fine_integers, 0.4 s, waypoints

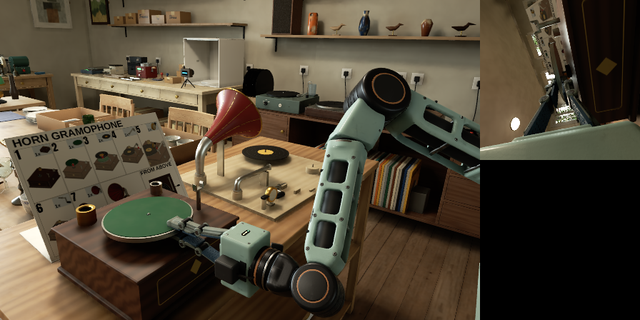R 590 375 950, 100 -2 -1, -1 -1 -100, 10. Base. Camera 174 780 1291, 54 -78 -33, -82 -57 2
58958,37456,94958,-12099,12271,-12239,1020,0,0,0

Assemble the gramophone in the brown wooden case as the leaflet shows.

58882,37390,94558,-12052,12240,-12241,0,5,-2,0
